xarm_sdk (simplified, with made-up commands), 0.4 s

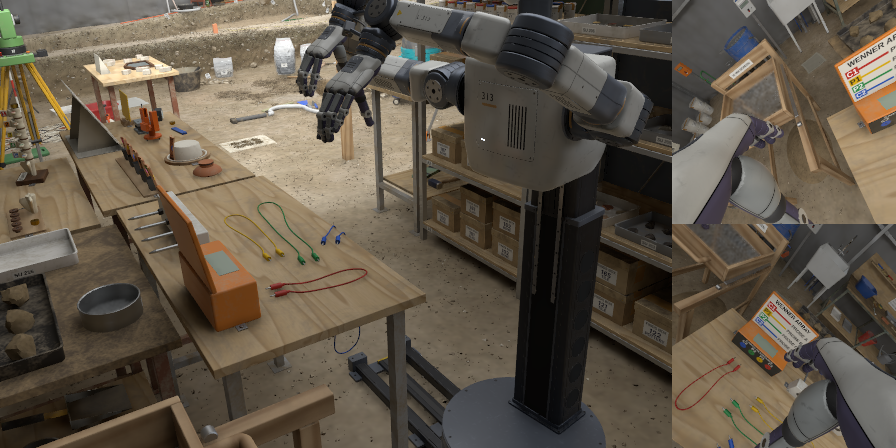R 336 -360 1262, 0 0 -100, 100 0 0, 96, tips 15 -12 123, 21 106 124, 4 106 125, -13 107 122, -28 104 102. L 492 -97 1248, 0 0 -100, -100 0 0, 96, tips 15 12 123, 21 -106 124, 4 -106 125, -13 -107 122, -28 -104 102. Base. Camera 1223 873 1600, -53 -74 -42, -79 60 -7
right.set_servo_cartesian([336.3, -360.0, 1262.0, -179.9, -0.1, 90.0])
right.set_gripper_position(850)
right.move_thumb(14.9, -12.0, 123.1)
right.move_index(21.1, 105.6, 124.2)
right.move_middle(3.9, 106.3, 125.3)
right.move_ring(-12.5, 106.7, 121.6)
right.move_little(-28.1, 104.4, 102.2)
left.set_servo_cartesian([491.8, -96.9, 1247.6, 180.0, 0.0, -89.9])
left.set_gripper_position(850)
left.move_thumb(15.0, 12.0, 123.1)
left.move_index(21.1, -105.6, 124.2)
left.move_middle(4.0, -106.2, 125.3)
left.move_ring(-12.6, -106.9, 121.5)
left.move_little(-28.2, -104.3, 102.2)
base.move(0.0, 0.0, 0.0)

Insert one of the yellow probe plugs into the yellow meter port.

right.set_servo_cartesian([335.8, -358.1, 1262.7, -180.0, 0.0, 90.0])
left.set_servo_cartesian([491.4, -95.0, 1248.0, 180.0, -0.1, -89.9])
base.move(-8.2, -51.3, 1.6)
